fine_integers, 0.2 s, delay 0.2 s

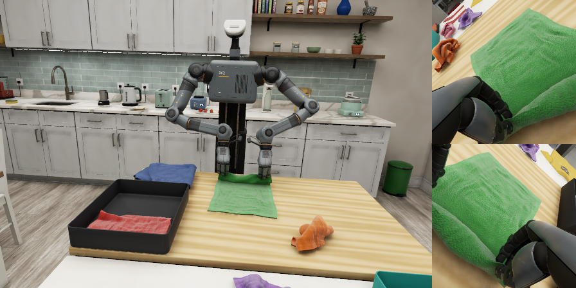R 383 -14 841, -25 0 -97, 97 1 -25, 0, tips 18 41 122, 24 58 124, 6 57 124, -13 53 121. L 400 178 841, -23 1 -97, -97 -1 23, 1, tips 17 -41 122, 24 -58 125, 6 -58 123, -13 -54 121. Base. Camera 1736 33 1388, -96 -7 -28, -8 100 3
38319,-1359,84050,-20795,-20918,2671,0,1770,4097,12179,2449,5783,12375,560,5697,12383,-1309,5279,12059,40003,17781,84077,21115,-20904,-2612,57,1711,-4090,12222,2446,-5773,12458,560,-5823,12349,-1319,-5405,12116,0,0,0

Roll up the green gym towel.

39048,-1480,83990,-20538,-20644,3229,0,1888,5312,11673,2356,4956,12074,560,5346,12220,-1317,5270,12061,40648,17795,83967,20837,-20626,-3172,0,1925,-5441,11684,2356,-4861,12102,560,-5548,12247,-1323,-5347,12112,2,0,0
